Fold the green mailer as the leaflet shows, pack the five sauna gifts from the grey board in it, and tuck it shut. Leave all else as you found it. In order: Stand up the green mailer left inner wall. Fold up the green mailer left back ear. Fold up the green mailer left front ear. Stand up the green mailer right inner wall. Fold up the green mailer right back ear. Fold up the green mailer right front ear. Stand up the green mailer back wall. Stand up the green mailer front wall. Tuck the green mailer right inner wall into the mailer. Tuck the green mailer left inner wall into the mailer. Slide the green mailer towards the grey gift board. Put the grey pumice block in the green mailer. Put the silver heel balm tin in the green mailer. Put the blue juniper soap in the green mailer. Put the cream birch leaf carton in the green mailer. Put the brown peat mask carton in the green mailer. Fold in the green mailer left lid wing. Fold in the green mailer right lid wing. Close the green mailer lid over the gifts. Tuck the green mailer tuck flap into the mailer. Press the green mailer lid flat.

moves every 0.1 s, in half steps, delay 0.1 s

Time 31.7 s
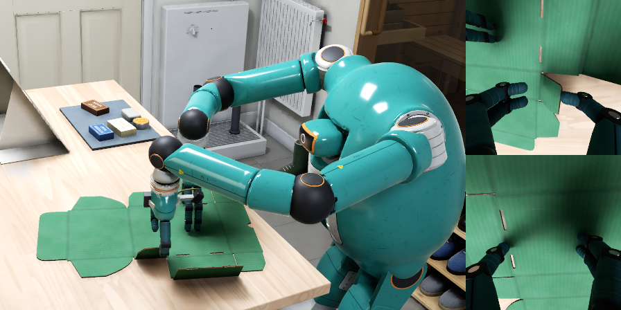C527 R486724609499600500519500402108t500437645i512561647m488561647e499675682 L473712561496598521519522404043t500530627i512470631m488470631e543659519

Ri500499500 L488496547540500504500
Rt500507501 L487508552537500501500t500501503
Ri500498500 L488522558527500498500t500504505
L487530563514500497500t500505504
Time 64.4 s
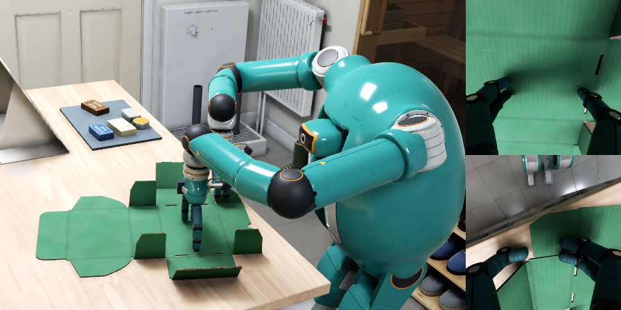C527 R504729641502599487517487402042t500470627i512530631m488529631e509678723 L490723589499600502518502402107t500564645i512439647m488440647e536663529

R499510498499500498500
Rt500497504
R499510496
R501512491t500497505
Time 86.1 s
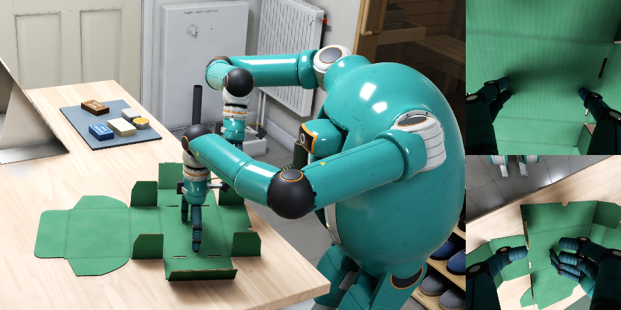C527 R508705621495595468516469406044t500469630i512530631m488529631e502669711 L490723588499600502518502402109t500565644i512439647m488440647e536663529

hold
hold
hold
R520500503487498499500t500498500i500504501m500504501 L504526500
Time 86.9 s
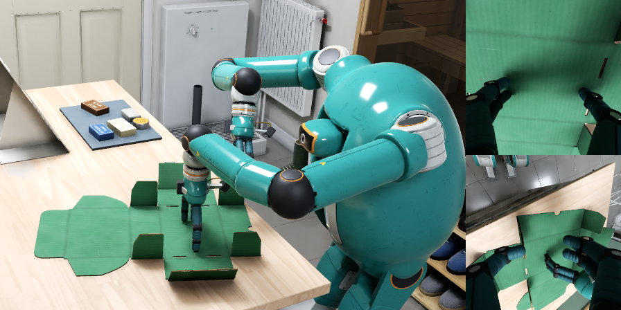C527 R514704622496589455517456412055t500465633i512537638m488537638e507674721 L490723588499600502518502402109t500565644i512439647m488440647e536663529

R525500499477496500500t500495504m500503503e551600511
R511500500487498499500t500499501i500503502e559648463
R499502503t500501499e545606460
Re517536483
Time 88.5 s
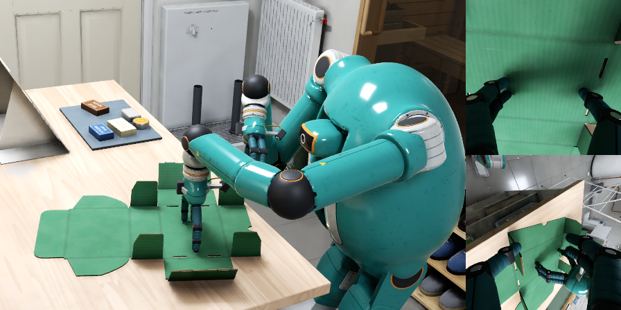C527 R523705623499574433518434427070t500456644i512543645m488543645e542727692 L490723588499600502518502402109t500566644i512439647m488440647e536663529

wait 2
R496500500
hold
R496502500
R496502500
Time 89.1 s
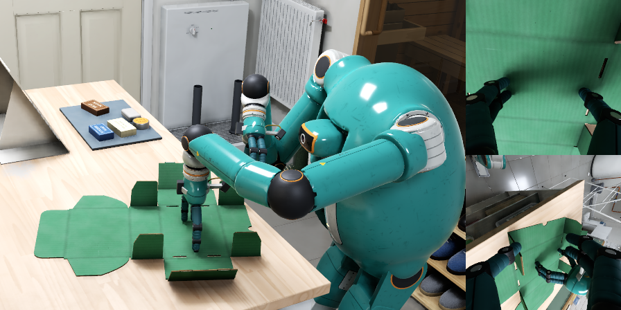C527 R523704623500574433518434427070t500456644i512543645m488543645e542727692 L490723588499600502518502402109t500566644i512439647m488440647e536663529

hold
hold
R498502501497500499500e513506495
Re515508494
R498502501
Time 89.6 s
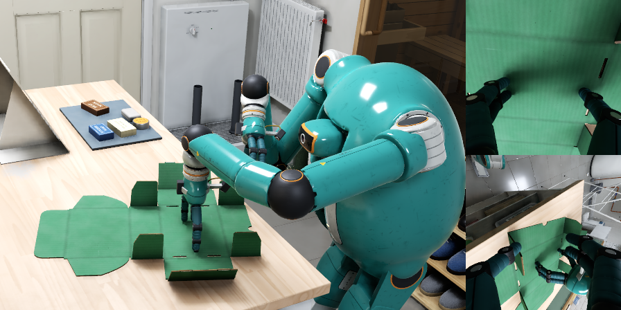C527 R523705623500574432518433428070t500456644i512543645m488543645e543727692 L490723588499600502518502402109t500566644i512439647m488440647e536663529

hold
hold
hold
R500508500487498499500e547524478
R500510500484498497500e559528474
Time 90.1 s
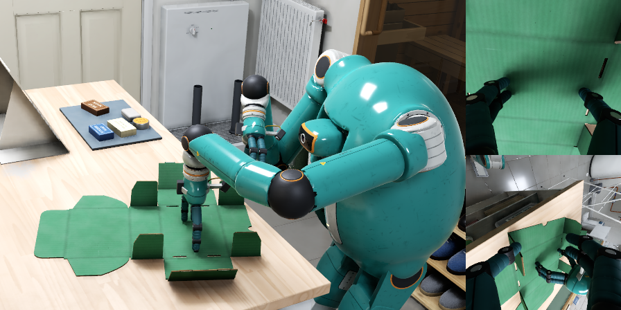C527 R523705623500573431519433428070t500456644i512543645m488543645e544727692 L490723588499600502518502402109t500566644i512439647m488440647e536663529

R500506500
hold
hold
R501508502489498500500e542514480
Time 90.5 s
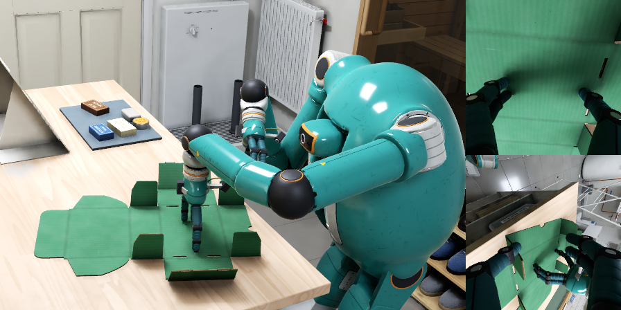C527 R524706623501569427518428433070t500456644i512543645m488543645e551731688 L490723588499600502518502402109t500566644i512439647m488440647e536663529

R507514502478496498500e581524470
R512516504473498497500e582522503
R513516506474498499500e571514542
R510520505471498498500e574510555
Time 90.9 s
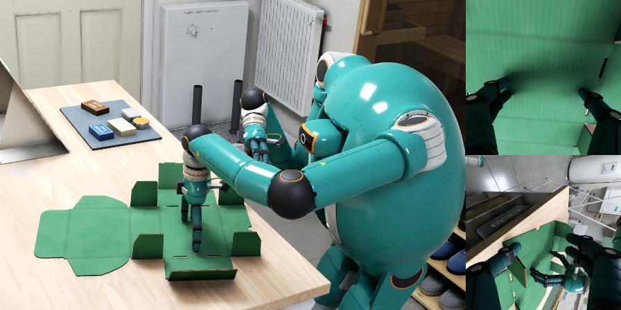C527 R527708623504556417518418445070t500456644i512543645m488543645e564735686 L490723588499600502518502402109t500565644i512439647m488440647e536663529

R503524503467496497500e575506547
R491520504471496498500e552502525
R479508501480498497500
R471488498486498497500
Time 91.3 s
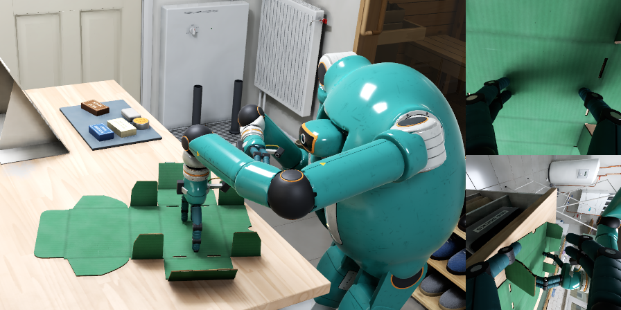C527 R527711624507537407518408465070t500456644i512543645m488543645e578736696 L490723588499600502518502402109t500565644i512439647m488440647e536663529

R470472499491498499500
R469464497493500498500
R463464497491500499500
R456466497491500499500
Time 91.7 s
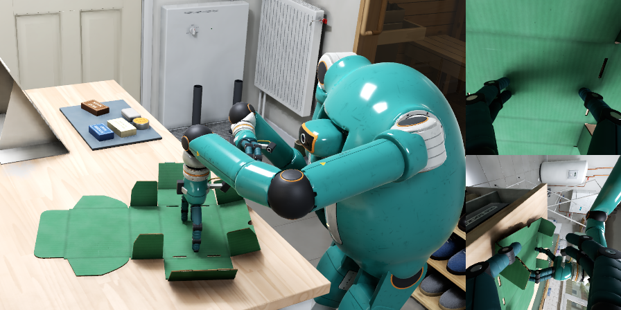C527 R521705623509530405517406472069t500456644i512543645m488543645e572736694 L490723588499600502518502402109t500565644i512439647m488440647e536663529

R452470497492500501500e451492484 L504532500
R447476496492498501500t500498501
R445482495492498501500
R443492496494500500500t500496501
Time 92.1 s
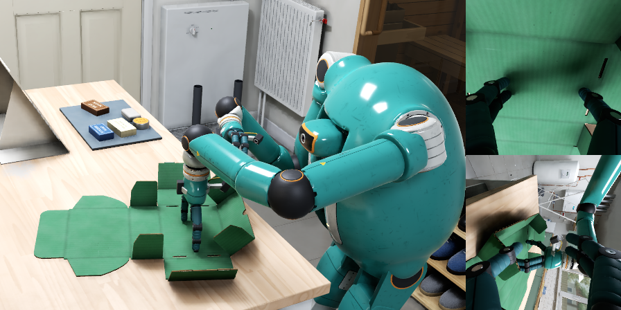C527 R513699622510524403516404478068t500458644i512543645m488543645e562734692 L490723588498600502518502402109t500565644i512439647m488440647e536663529

R442500494t500496500
R447506494498500501500t500495500
R453512494t500494500
R457518493e481494490
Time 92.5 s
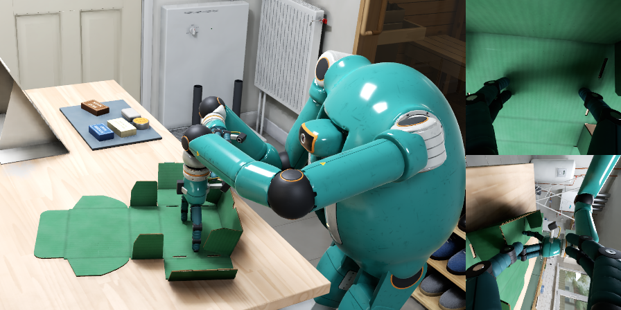C527 R502697621510521403516403481067t500459644i512543645m488543645e553732691 L490723588499600502518502402109t500565644i512439647m488440647e536663529

R461520493t500493500e483494489
R475514496
Rt500493499
Rt500493499
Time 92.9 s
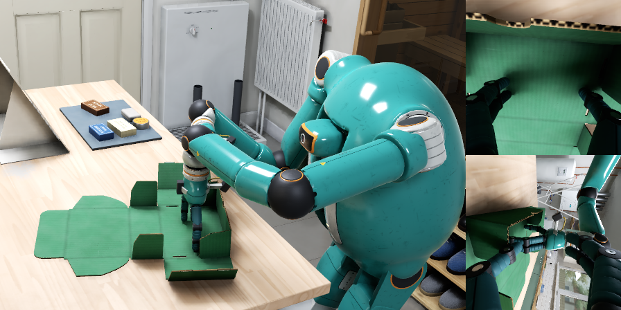C527 R495699620510520403517403482068t500458644i512543645m488543645e550730689 L490723588499600502518502402109t500565644i512439647m488440647e536663529

hold
Rt500493500
hold
R496504500t500493500
R490490502502498499500
R478474504502496499500
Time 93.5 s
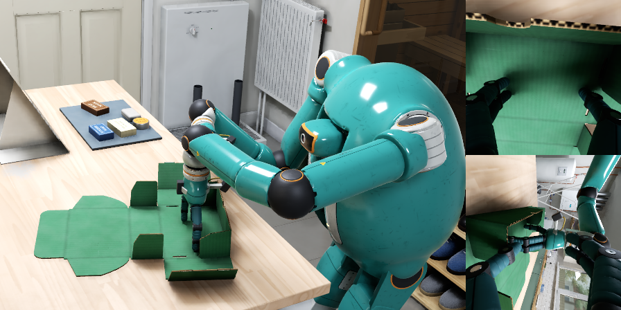C527 R495699620510520403517403481070t500456644i512543645m488543645e549730689 L490723588498600502518502402109t500565644i512439647m488440647e536663529

R451468499
R427472493502500499500t500498500
R410482487504500500500t500504501
R400494484509502501500t500505501e424448486
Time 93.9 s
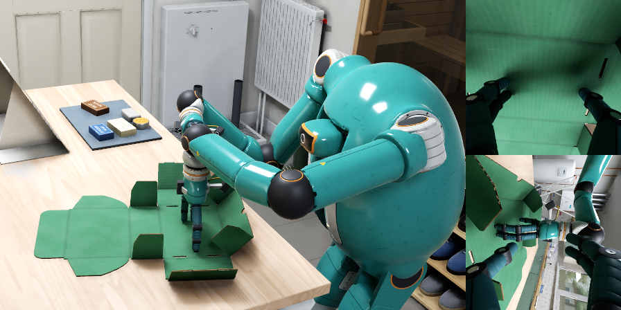C527 R488693620512521403517403481076t500450644i512543645m488543645e538725689 L490723588499600502518502402109t500565644i512439647m488440647e536663529

R396500484509502501500t500505500
R395504482509502501500
R397514481511502502500
R402526483511504502500
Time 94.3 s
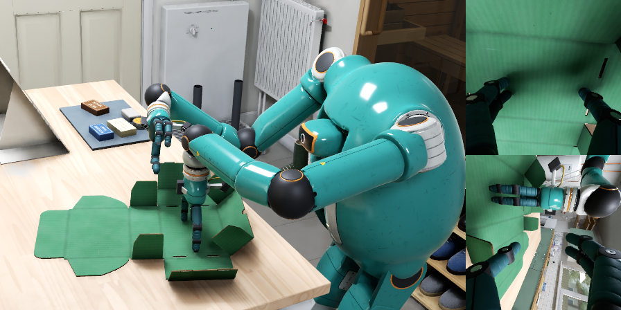C527 R464691616511527404517405475070t500455644i512543645m488543645e521712686 L490723588499600502518502402109t500565644i512439647m488440647e536663529

R420546487509504501500
R443564489506502500500
R470578494504502500500
R493576498
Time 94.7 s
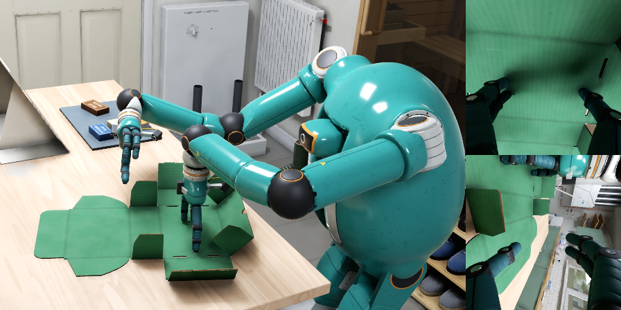C527 R448698613510533406518406470070t500456644i512543645m488543645e512700683 L490723588499600502518502402109t500565644i512439647m488440647e536663529

R511554502
R518520504
R523492504497500499500
R526472505495500498500
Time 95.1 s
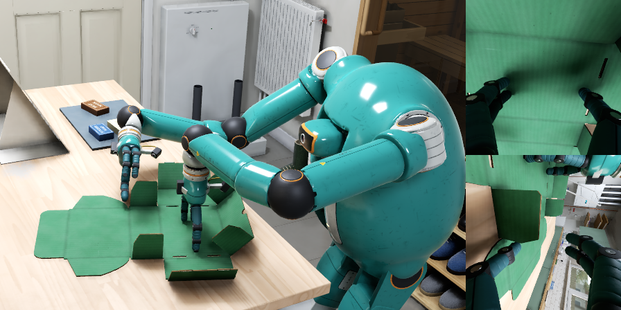C527 R449711614509534406518407468070t500456644i512543645m488543645e515705684 L490723588499600502518502402109t500565644i512439647m488440647e536663529

R528464507493498498500
R533466507490498497500
R537468507490498497500
R541472508492498496500t500502500
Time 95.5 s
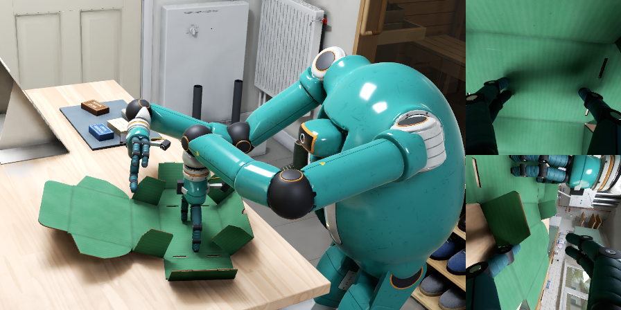C527 R454703615509529405518405473071t500455644i512543645m488543645e519709685 L490723589499600502518502402109t500565644i512439647m488440647e536663529

R546478508492498496500
R550486507492498495500
R551494506e535532497
R551502506496498495500
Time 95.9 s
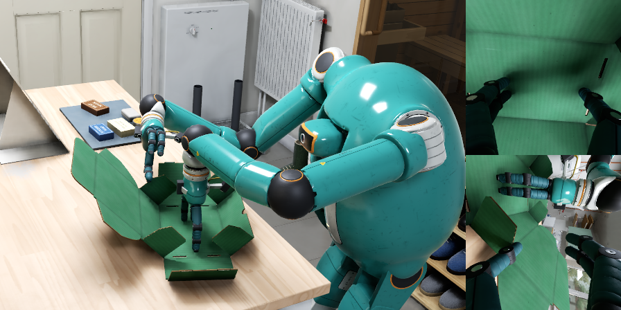C527 R464697617510523403518404479068t500458644i512543645m488543645e525715687 L490723589499600502518502402109t500565644i512439647m488440647e536663529

R547508506t500497501
R541514506t500496501
R536518504t500495501
R531520503t500494500
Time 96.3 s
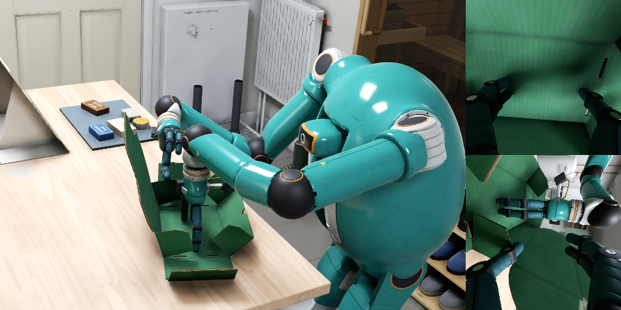C527 R474697618511521403517403481066t500460644i512543645m488543645e532721687 L490723589499600502518502402109t500565644i512439647m488440647e536663529

R518514502
Rt500493500
R497506499
Rt500493500
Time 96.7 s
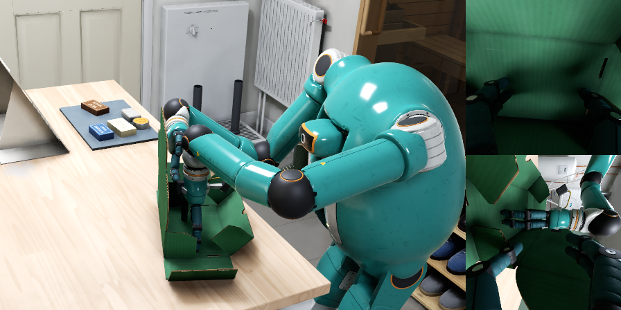C527 R479699619511521403517403481068t500458644i512543645m488543645e536724688 L490723589499600502518502402109t500565644i512439647m488440647e536663529

R497508499 L504528500t500496501m500499500
R496512495500502500500t500493500 L504510500t500500502i500497500m500496500
R495516493500504500500t500492500 L505486496499496496500t500503503i500491501m500490501
R496514495t500490500 L511454479504488494500t500509501i500492501m500487500
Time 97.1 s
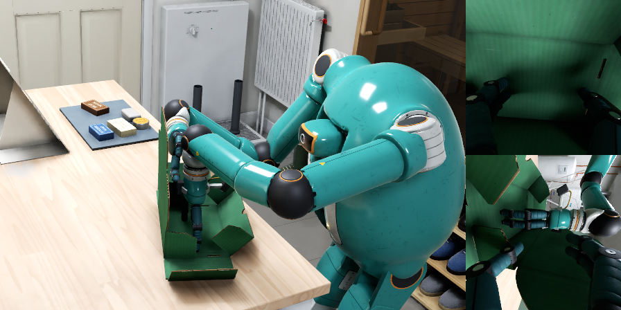C527 R479700618510520403517403482066t500460644i512543645m488543645e537724688 L490723588500600502518502402110t500565645i512437647m488438647e536663529

Rt500488500 L515426456512478491500t500507501i500490500
R497512499501500497500t500487500 L521422441515474488500t500506499
Rt500487500 L522424440516472485500
Rt500486500 L519438444518470485500
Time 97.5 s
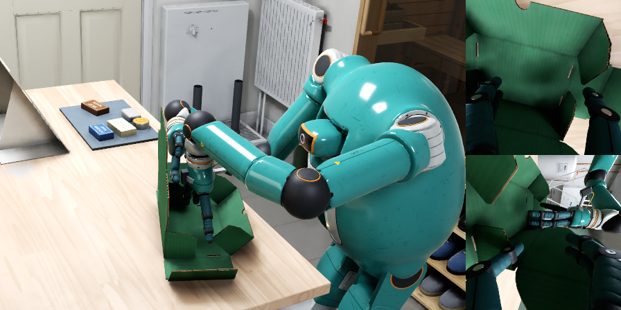C527 R479700618510520403517403481066t500460644i512543645m488543645e537724688 L494707579505599511534509406126t500574646i512426647m488426647e541657520

Rt500485499 L516456447518470487500
Rt500485499 L513474450518470487500t500501500e540490459
R496514500t500484499 L510488453518472485500
L509498456518472485500
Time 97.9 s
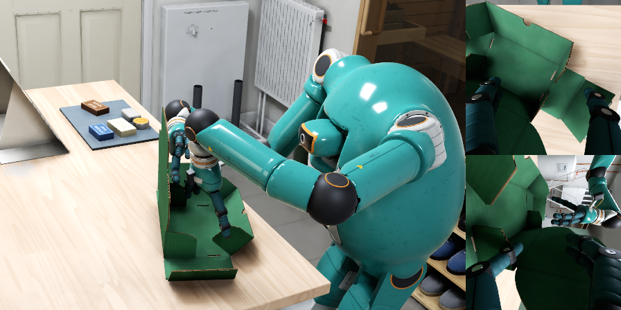C527 R479699618510520403517403482067t500459644i512543645m488543645e537724687 L499698568510596526556517419126t500575645i512426647m488426647e551653510

Rt500484499 L510500458518470487500
L510502458517470487500
Rt500483499 L508502459517470487500
Rt500483499 L508504459518470487500
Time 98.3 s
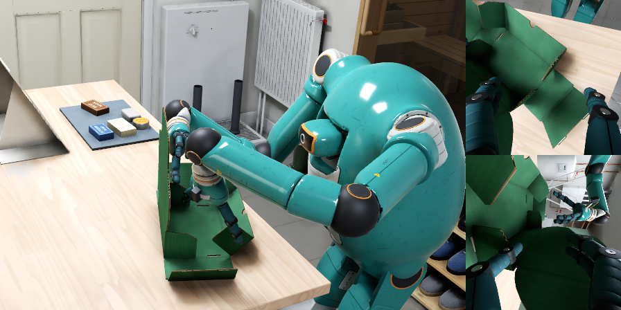C527 R479699617510520403516403482068t500458644i512543645m488543645e537724687 L501697559511590542574520436126t500575646i512426647m488426647e560655503

L507506461518472487500
Rt500482499 L503510469518472485500
L500514477518470487500
L494520485517470487500
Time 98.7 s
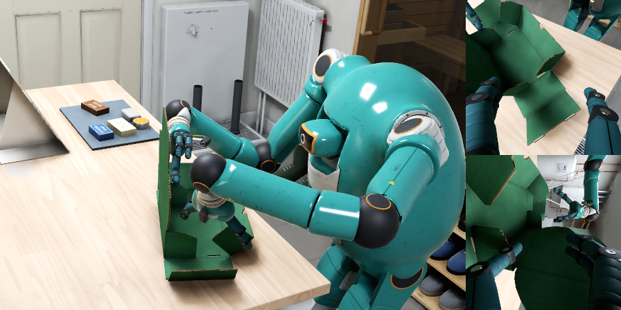C527 R479699617510520403516403482068t500458644i512543645m488543645e537724687 L503697552509582556588520457126t500575646i512426647m488426647e568657499

L491524488517470487500
L489526493518470487500
Rt500482499 L488528496518470487500e515516494
L487530499517472487500
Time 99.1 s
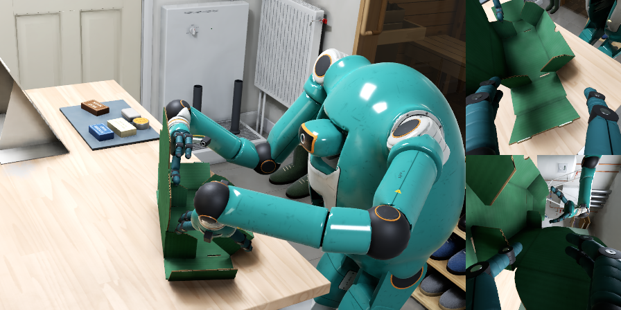C527 R479699617510520403516403481068t500458644i512543645m488543645e537724687 L501702550502573568597515481126t500575646i512426647m488426647e573661497

L487530499517472487500
L489530498518470487500
L488526496517472487500
Rt500481500 L492516496511482494500
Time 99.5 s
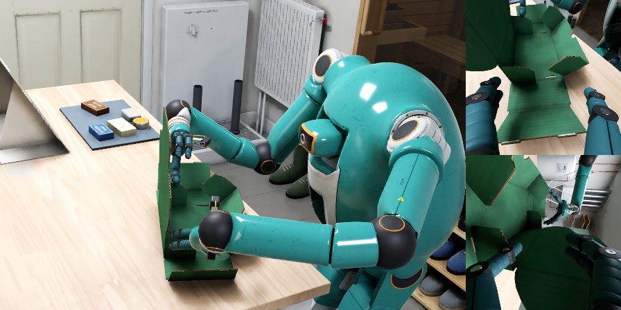C527 R479699617510520403516403481068t500458644i512543645m488543645e537724687 L499708549493563577600506504126t500575646i512426647m488426647e576665496

L496508500
hold
Rt500482499
hold
Rt500482498 Lt500504498i500496498m500495498
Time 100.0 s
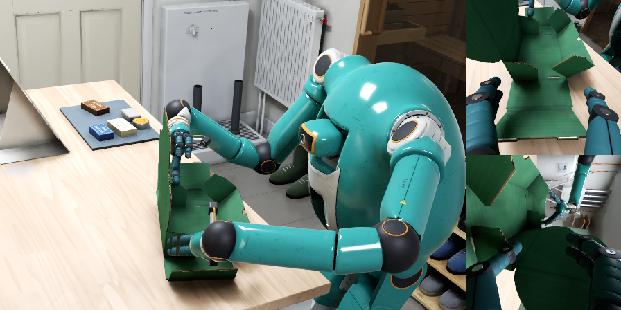C527 R479699617510520403516403482069t500457644i512543645m488543645e537724687 L498709549489561579599505510126t500575646i512426647m488426647e578667495

Lt500514492i500486493m500486493
Lt500522484i500477486m500477486
Lt500524482i500476484m500476484
Lt500516486i500483487
hold
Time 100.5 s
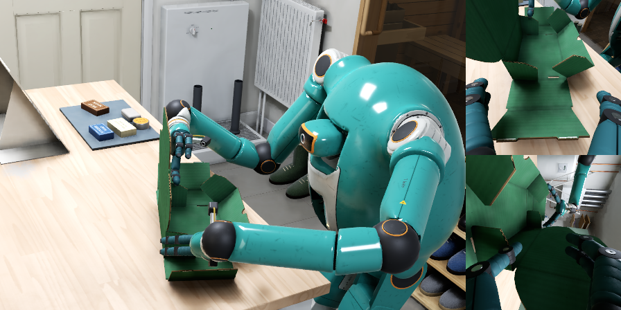C527 R479699617510520403516403482068t500457644i512543645m488543645e537724687 L498709549489561579599505510126t500590636i512410639m488411639e578667495

hold
hold
L494518519503498501500
L491536540507496502500
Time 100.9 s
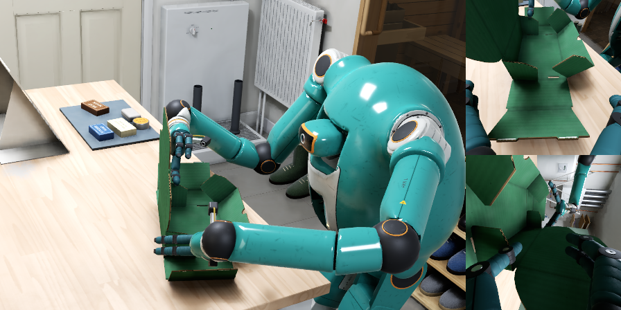C527 R479699617510520403516403482069t500457644i512543645m488543645e537724687 L498709549489561578599505510126t500602625i512398629m488398629e578667495

L489546551509496501500
L488546554510496503500
Rt500481498 L490544548512496504500
L492538541513494506500e500534511
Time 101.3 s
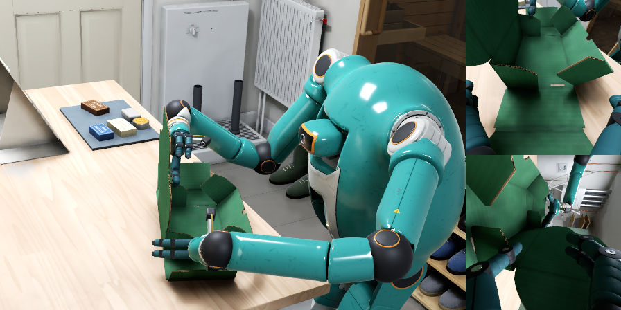C527 R479699617510520403516403482068t500457644i512543645m488543645e537724687 L496717559486556582599506513126t500602625i512397628m488398629e577674498

L493528537510494505500
L494520534510496503500
L493512533507496502500
L493506528
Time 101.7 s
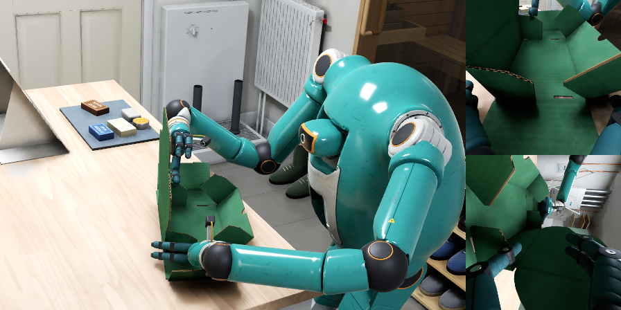C527 R479699617510520403516403482069t500457643i512543645m488543645e537724687 L495723567482549585598508516126t500602625i512397628m488398629e576681500

L496502518
hold
hold
Rt500482499 L497502503t500495504m500505503
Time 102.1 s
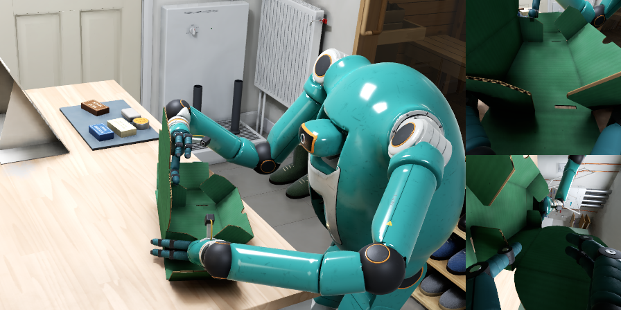C527 R479699618509520403517403481069t500457643i512543645m488543645e537724688 L494724571480547586598508518126t500602625i512397628m488398629e576683501

L494500500t500488511m500513508
L493500498501502497500
L491500499t500501499m500511507
L489500500501500497500t500498501i500501501m500497498
L489500500500500496500t500493504i500504503m500499499
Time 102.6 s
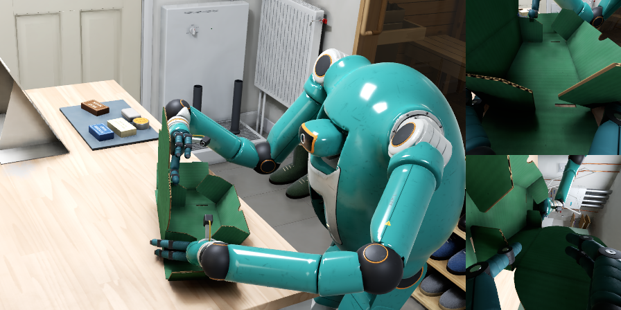C527 R479699618509521403517403481069t500457643i512543645m488543645e537724688 L494724571482547587598507517126t500597631i512397628m488409636e575683501

L493498498m500499499
Rt500482500 L492496496499500498500t500492506i500504503
L493498498501500497500
L494498500501500497500
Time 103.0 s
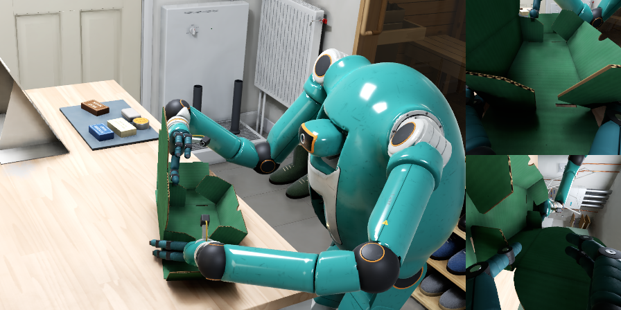C527 R479699618509520403517403481069t500457643i512543645m488543645e537724688 L493724570483547587599505516126t500594632i512401631m488408635e574683502

L493498498501500497500
L493496498500500496500
Rt500483499 L495496498t500496503
L495498498499500498500
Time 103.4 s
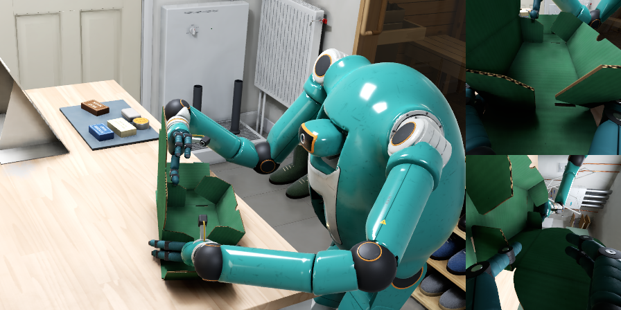C527 R479699618509521403517403481069t500457644i512543645m488543645e537724688 L492723570485546587599504515126t500593633i512401631m488408635e572683503

L495498498499500498500
hold
hold
hold
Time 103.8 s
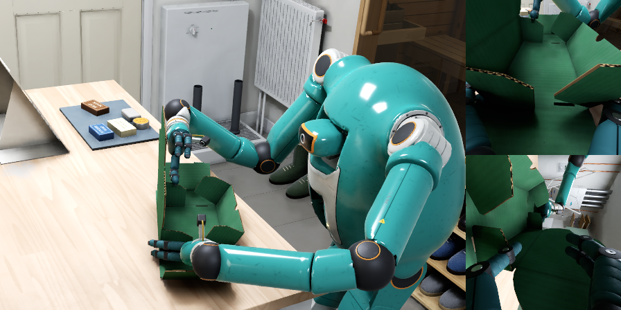C527 R479699618509521403517403481069t500457644i512543645m488543645e537724688 L492723570486547587599503514126t500592634i512401631m488408635e572683503

L496500501
L494500500
L492500501
L492498501
Rt500484499 L492498501
Rt500484498 L492498501
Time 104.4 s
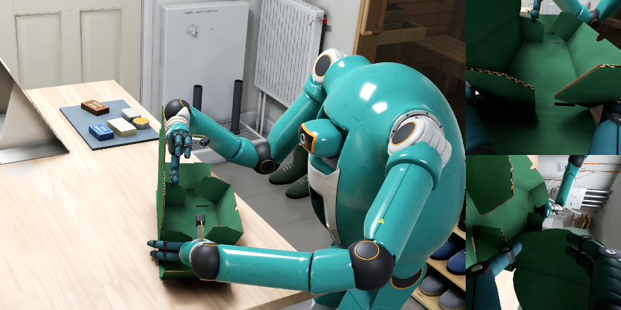C527 R479699618509521403517403481069t500457644i512543645m488543645e537724688 L492723569486547587599503514126t500592634i512402632m488408635e571683503

L490500502
hold
hold
L494500502
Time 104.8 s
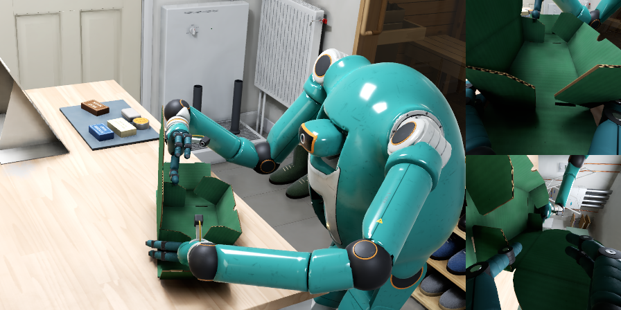C527 R478699618509521403517403481069t500457643i512543645m488543645e537724688 L491723569486547587599503514126t500593633i512402632m488408635e570683504

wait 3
Rt500483500
hold
L499498503
L501498504
L503500503
L505500502
